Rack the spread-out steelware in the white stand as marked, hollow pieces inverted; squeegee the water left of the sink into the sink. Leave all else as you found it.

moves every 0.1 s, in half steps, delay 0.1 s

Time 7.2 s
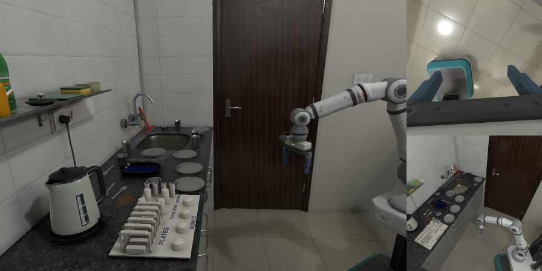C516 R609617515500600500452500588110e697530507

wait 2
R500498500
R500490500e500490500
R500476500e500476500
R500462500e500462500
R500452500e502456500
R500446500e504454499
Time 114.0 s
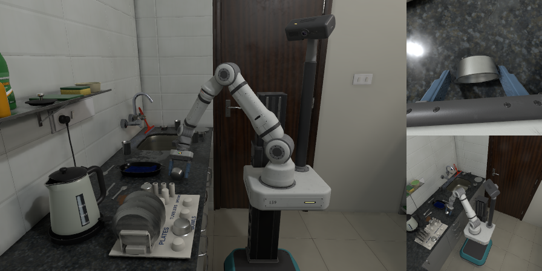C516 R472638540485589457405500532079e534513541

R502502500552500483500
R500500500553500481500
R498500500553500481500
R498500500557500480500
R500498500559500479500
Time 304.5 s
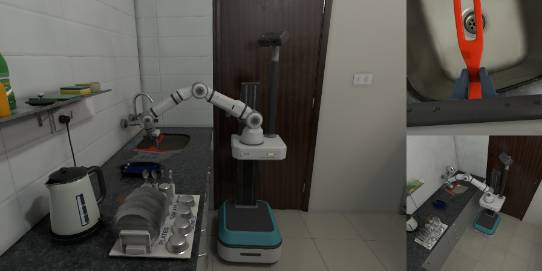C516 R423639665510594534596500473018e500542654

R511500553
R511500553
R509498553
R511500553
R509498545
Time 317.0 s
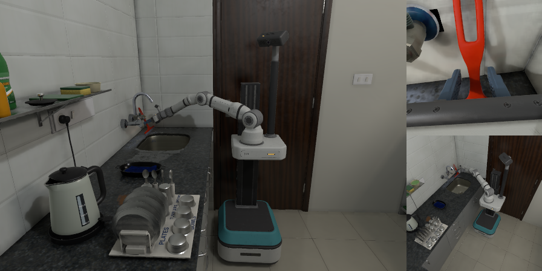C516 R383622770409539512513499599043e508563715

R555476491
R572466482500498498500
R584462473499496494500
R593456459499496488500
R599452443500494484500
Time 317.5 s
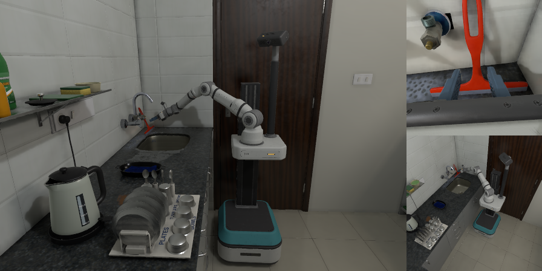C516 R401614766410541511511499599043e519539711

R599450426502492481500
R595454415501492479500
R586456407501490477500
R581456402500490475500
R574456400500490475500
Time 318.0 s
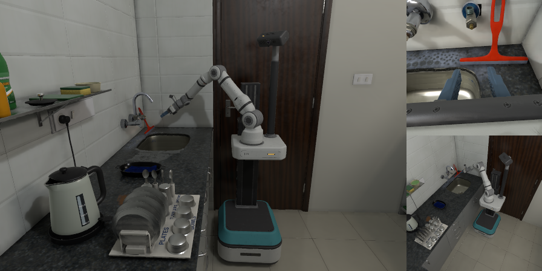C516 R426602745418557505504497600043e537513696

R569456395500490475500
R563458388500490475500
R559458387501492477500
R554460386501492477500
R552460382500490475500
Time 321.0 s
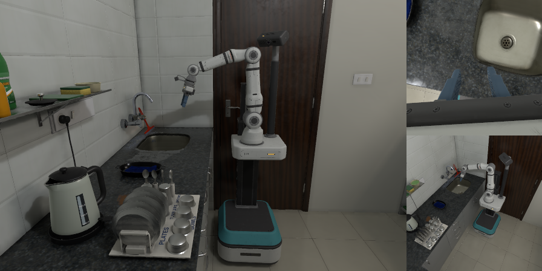C516 R473569655469595493478500598043e582492660

hold
hold
hold
hold
hold
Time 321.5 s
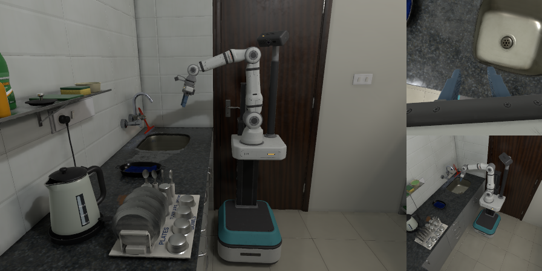C516 R473569655469595493478500598043e582492660

done
